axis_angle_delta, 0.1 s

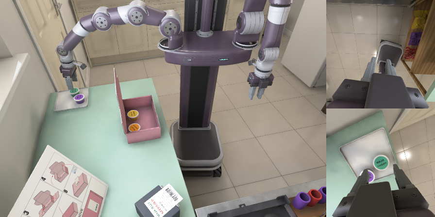R 77 -760 91, 0 -12 -99, -100 -4 0, 71. L 286 211 155, 1 0 -100, 8 -100 0, 30. Base. Camera 1096 -190 833, -73 -4 -68, -2 100 -3

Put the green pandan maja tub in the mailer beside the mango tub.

right position: -0.1 -0.2 -1.2
left position: 0.0 0.0 0.0
base: 0.0 0.0 0.0
